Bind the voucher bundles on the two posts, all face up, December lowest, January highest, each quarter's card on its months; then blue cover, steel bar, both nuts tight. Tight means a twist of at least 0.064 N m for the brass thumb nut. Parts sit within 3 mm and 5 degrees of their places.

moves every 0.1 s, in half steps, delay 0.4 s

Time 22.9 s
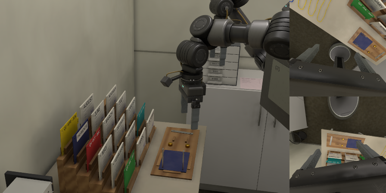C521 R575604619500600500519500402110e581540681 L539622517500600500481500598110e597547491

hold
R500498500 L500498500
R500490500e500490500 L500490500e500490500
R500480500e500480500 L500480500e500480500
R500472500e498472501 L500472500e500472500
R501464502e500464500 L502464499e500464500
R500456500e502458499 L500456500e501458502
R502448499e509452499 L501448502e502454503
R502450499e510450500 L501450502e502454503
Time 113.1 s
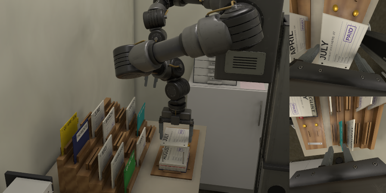C521 R506637631486599494401486500028e522546691 L533673576500600500598500482104e490581540

L501518502
L501530502
L500542500
L499552498e514530495
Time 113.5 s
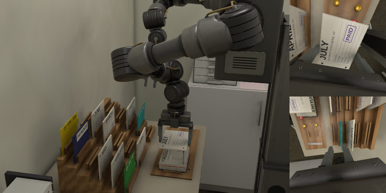C521 R506637631486599494401486500028e522546691 L532674572500600500598500482104e489582536

L499550498501500502500e514526495
L500536500
L500520500500500500510
L502508499
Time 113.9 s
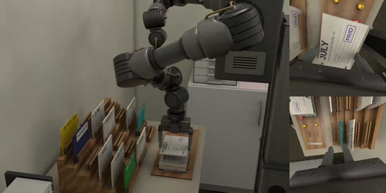C521 R506637631486599494401486500028e522546691 L532682573500600500598500482104e491586535

hold
hold
hold
hold
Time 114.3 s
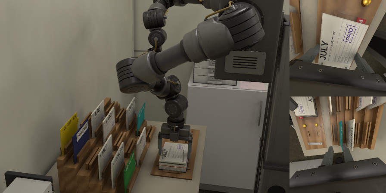C521 R506637631486599494401486500028e522546691 L532689573500600500598500482104e493591534

L500476500
L500448500
L497422500
L494410495500500500460e474438511
L473416480500500500460e461426491
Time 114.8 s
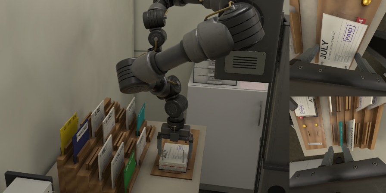C521 R506637631486599494401486500028e522546691 L532689573500600500598500482110e493591534

L449432463500500500460e455422464
L430454449500500500460
L421472441499500498460
L420480439499500498461
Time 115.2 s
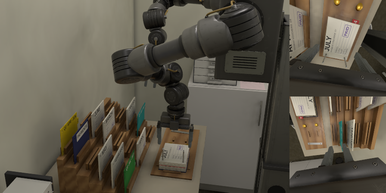C521 R506637631486599494401486500028e522546691 L531674572500600501598500482110e489582536

L417480439
L421480441
L420482442
L426502447e494478423
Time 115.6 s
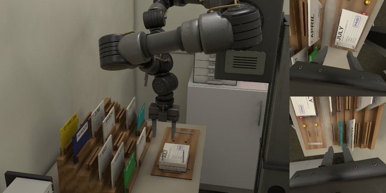C521 R506637631486599494401486500028e522546691 L518663562500600500598500482052e480568523

L434524451
L458540468
L482544486
L498530497
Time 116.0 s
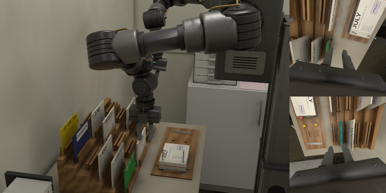C521 R506637631486599494401486500028e522546691 L501659549500600500598500482028e475561502

hold
hold
hold
L500514500
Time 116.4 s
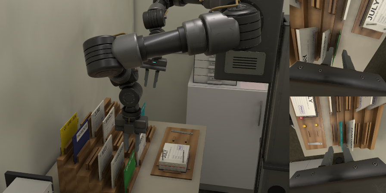C521 R506637631486599494401486500028e522546691 L491666542500600500598500482028e476564493

L498530501500498500500
L498536501
L498532501
L500520500
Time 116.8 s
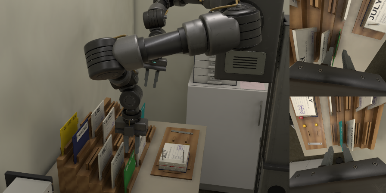C521 R506637631486599494401486500028e522546691 L491667542500600500598500482028e477565493

hold
hold
L502498499500500500472
hold
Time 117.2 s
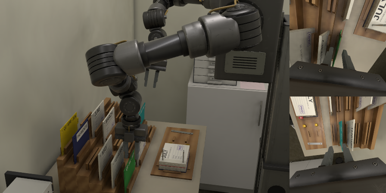C521 R506637631486599494401486500028e522546691 L491674543500600500599500483028e478570494

L500500500
hold
hold
hold
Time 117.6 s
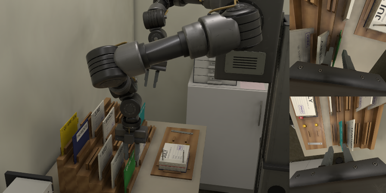C521 R506637631486599494401486500028e522546691 L491675542500600500599500483024e478571494

R497496492500496503540 L500474500
R494492485499492508540 L500444500e489456498
R491488474498488511540 L500418500e486436498
R490486468496484512540 L501400502e485422493
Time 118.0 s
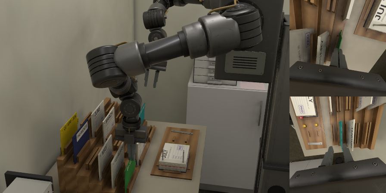C521 R506637631486599494401486500028e522546691 L491675542500600500599500483001e478570494

R489484464496482515540 L499392506500498497500e489418491
R489484464496482518540 L497398510500494493500e493420493
R488482462496482518500 L490422524502486486500
R486482463494482516500 L485448538505478479500
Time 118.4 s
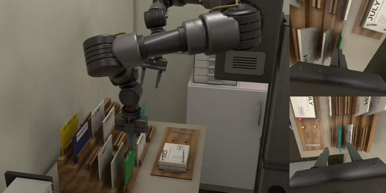C521 R504636627481598492402480494063e521546690 L491662542500600500599500483001e476563493

R486484463496482515500 L482468544506474474500
R486484463496482515500 L481478546508474473500
R488482462494482516500 L482482547509474474500
R489482461494480516500 L482482547507474475500
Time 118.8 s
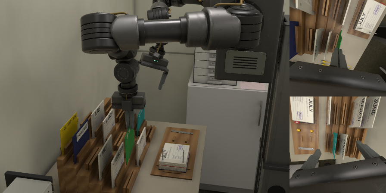C521 R502632619470594485407468482110e519546687 L490643546506600502599494490001e474547491

R489482461496480518500 L484482546507474475500
R488482462496482518500e495508493 L482482547507474475500
R488482462496482515500e497510495 L482482547507474475500
R488482462496482515500e498514501 L481482546507474475500
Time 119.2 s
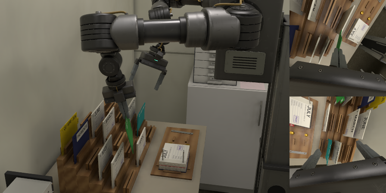C521 R499628611462590477415456471110e518548685 L486638556524596511596475509001e474547492

R488482462494482516500e504520502 L481480546509472474500
R488482462496480518500e505524504 L480480548507472475500
R487488460494480516500e510534503 L480482548507474475500
R480494455494482516500 L480480548507474475500
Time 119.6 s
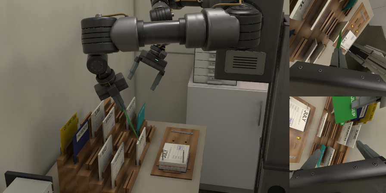C521 R497624603455584469426446461110e517550684 L482634566539590521587457525001e474549495

R476512456496486512500 L479480547507474475500
R470524458497490510500 L480480544508474477500
R475528469 L484484536506478481500
R483522480 L487488526505486487500
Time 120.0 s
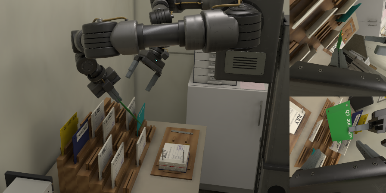C521 R494621594451577459439436454110e518554684 L477630576549580535571440538001e474553500

R493512490 L494494516504492492500
L499498506
hold
hold
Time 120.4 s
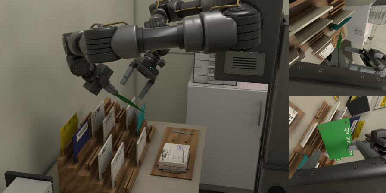C521 R488626586449573455445432451110e518565682 L473626585554570547553428545001e475557504

R494512492500498500500
R490524485500496497500
R487526485
R489518488500500500500
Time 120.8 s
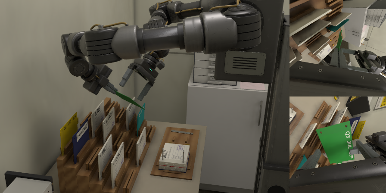C521 R488627585449573455445432451110e518567681 L473625586554568549550427546001e475558505

R493512493
R495506496
hold
hold
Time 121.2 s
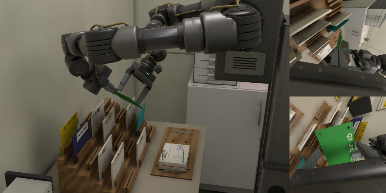C521 R485631583451574454445433450110e518571679 L472625586554568549550427546001e475558505

R500500500500500500486
hold
hold
hold
hold
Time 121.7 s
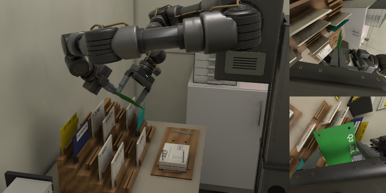C521 R485633582450574454445433450110e518572678 L473625586554568549551427546001e475558505

hold
L500500500500500500527
hold
hold
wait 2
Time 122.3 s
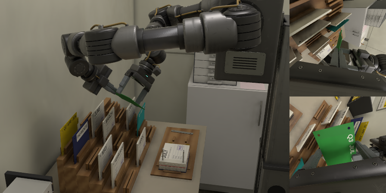C521 R485633582450574454445432450104e518572678 L473625586554568549551427546001e475558505

hold
R506504498500502497500 L493490493
R515512497501508494500 L479472481
R527524496504514488500 L468464469498506504500
R537532493506518484500 L467470467495514513500
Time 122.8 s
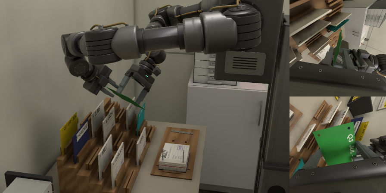C521 R485633582451574454445433450104e518572678 L472626586554568549550427546028e475558505

R541536495506522481500 L473482475495520521500
R544538496506524481500 L484500487492524523500
R545538498508524480500 L491512494491526526500
R547538496508524480500 L493514497491528526500e503464535
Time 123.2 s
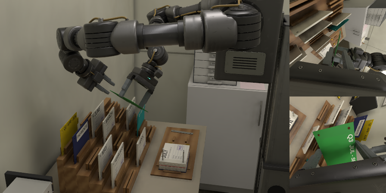C521 R489636581452578459438437454104e516573675 L468620581554570547554428545028e474553504

R544538496507524478500e473490428 L494514495493528525500e505466531
R544538493505524479500e476480429 L494514495493526525500
R544538493506524481500e477476426 L493514493492526527500
R548538495508524480500e478482427 L491514494492526527500
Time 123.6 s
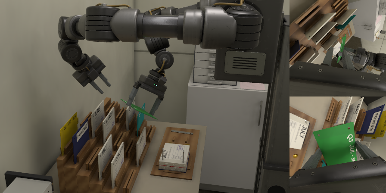C521 R498644581458586470422449463104e509572662 L464620578548581534573442537028e474545511

R547536496508524480500e486496436 L492512496493526525500
R547536494505524479500e492500444 L490512497493526525500
R547536494505524479500e495500447 L490510497492526527500
R547536494505524479500e498504452 L490512497492528527500
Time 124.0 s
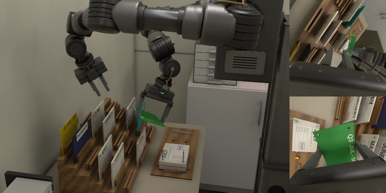C521 R507653580466592481410462476104e504569647 L462623577537591521588459523028e475538516

R547536494505522479500e506522464 L490512497493526525500
R547536494506522481500 L490510497493526525500
R547536494506522481500 L484522499493526525500
R547534494505522479500 L472544502493522522500
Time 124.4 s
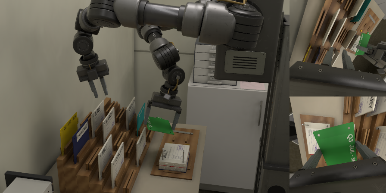C521 R516660579477597489404475490104e502569634 L461626577524596511596475509028e476534520

R541530495504520482500 L468556503494516516500
R529522496504516488500 L469554505499508508500
R518514497503510493500 L478540503
R509506499502504496500 L491520501
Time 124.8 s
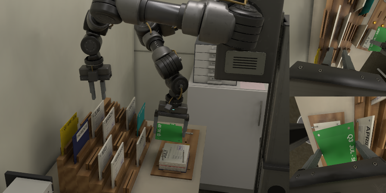C521 R526668577490599496401490506104e504575628 L458629576507600503599493490028e478532524

hold
R500498500
hold
hold
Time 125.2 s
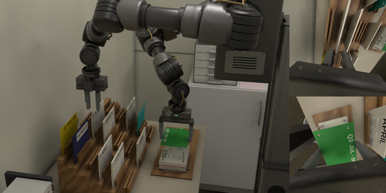C521 R533673577500600500402500518104e506580626 L452641577500600500598500483028e478539529

R496500483 L498516501
R494502470497500500500 L500530503
R494504475 L501536502
R499504491 L500530503498500501500
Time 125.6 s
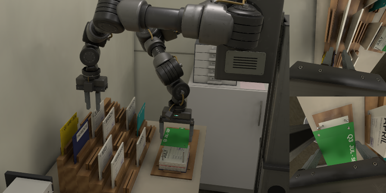C521 R533673577500600500402500518104e506580625 L452640577500600500599500483028e479540530

R500508500 L500520503
R501512502
R501524502
R500534500
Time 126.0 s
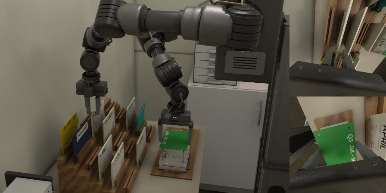C521 R532673572500600499402500518104e506581623 L452646577500600500599500483028e479544531

R500544500
R500548500
R500540500
R500526500
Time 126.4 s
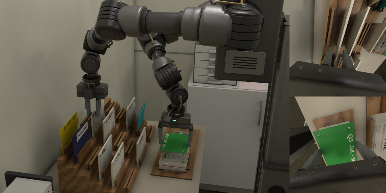C521 R532677573500600499402500518104e507583623 L452648578500600500599500483028e479546532

R500512500
hold
hold
R500500500500500500510 L500500500500500500472
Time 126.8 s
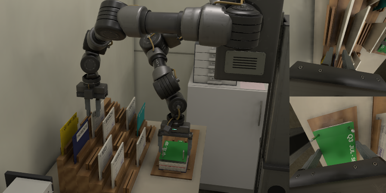C521 R532686572500600499402500518104e510589624 L451648577500600500599500483028e479546532

hold
hold
hold
hold
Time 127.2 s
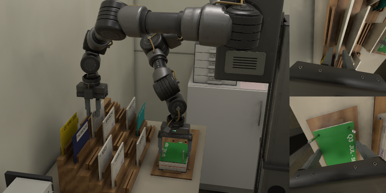C521 R532687572500600499402500518104e511590624 L451648577500600500599500483028e479546532

hold
hold
hold
R502476499 L500474500
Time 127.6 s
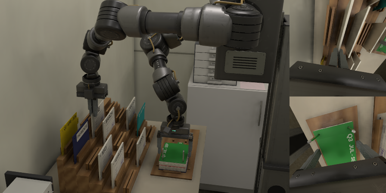C521 R532687572500600499402500518110e511590624 L451648577500600500599500483004e479546532

R502448499 L500444500
R500422500501498502500 L502414499
R497410502500496503500 L503400500
R483410507499490508500 L506392498502498496500
R469420515496482515500e472412498 L510400497503494493500
R461434518495476521500e473408500 L521434495504486485500
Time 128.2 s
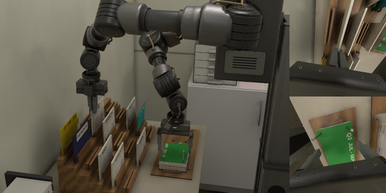C521 R532682572500600499402500518110e509587624 L451643577500600499598500483004e479542531

R458446520495474521500e482426513 L533474491504478478500
R458450520495474521500e489446525 L539500492506474474500
R458450520493474522500 L539510492509472474500
R458452520495474523500 L539512492509474474500
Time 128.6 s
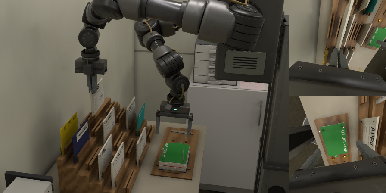C521 R529664574493600497401494510110e503572624 L453621577501600501599499485004e479527526

R458452520495476523500 L537510491507474475500
R461450521495476523500 L540510491506474474500
R461450521493474522500 L539510492508474473500
R459450519493474522500 L537510493509474474500
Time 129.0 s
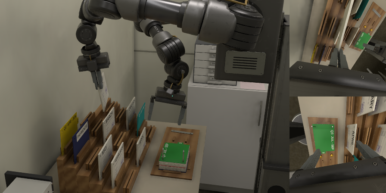C521 R520652578479597490403478492110e500558628 L460619575518598507598482502004e477529519

R458450520495474523500 L537510493507474475500
R459450519495474523500 L537510493507474475500
R461448518493474522500 L537508493509474474500e495540445
R463450517493474522500 L537508493509474474500
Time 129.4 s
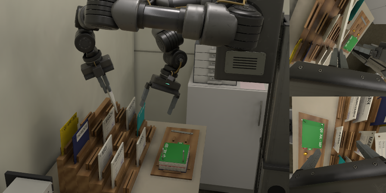C521 R511642582466592480411461475110e500551640 L468621574534593517591463519004e475536510

R460454516493474522500 L537508493507474475500
R453468509493474522500 L536510492507474475500
R447486498494478519500 L533508494507476475500
R452508488495486513500 L525506494507480478500
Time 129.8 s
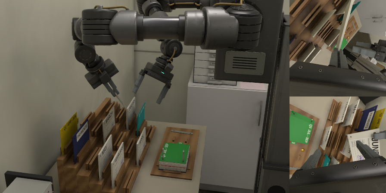C521 R502631586456584469425446461110e504549659 L476623572545584530577446534004e474545499

R463522482497494507500 L518504494506486484500
R482520486500498503500 L509502496504492492500
hold
R502500499 L503498500
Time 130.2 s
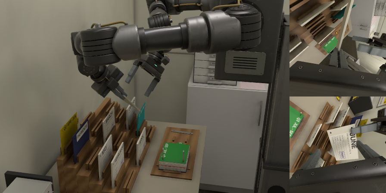C521 R492624588451575457442434452110e515558680 L484625571552573543559432544004e476556487

hold
hold
hold
R494512487
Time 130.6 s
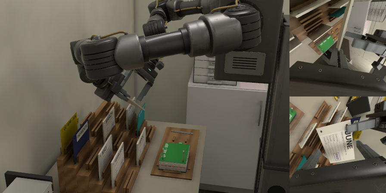C521 R487627585449573455446432451110e517564681 L486626570554568549550427546004e477560482

R489524478500498500500e494518485
R491524480 L500500500
R492518489
R493512493
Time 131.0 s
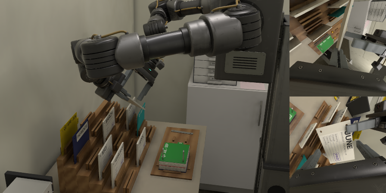C521 R487627586449573454446432451110e517564681 L486625571554568549551427546004e477560482

R495508496
hold
hold
R499498498500500500486
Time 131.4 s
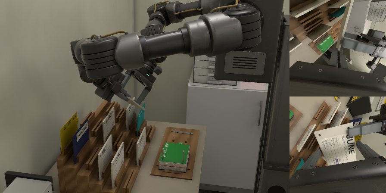C521 R485632582450573454446432451110e516568678 L486626570554568549551427546004e477560482

hold
R500500500
hold
hold
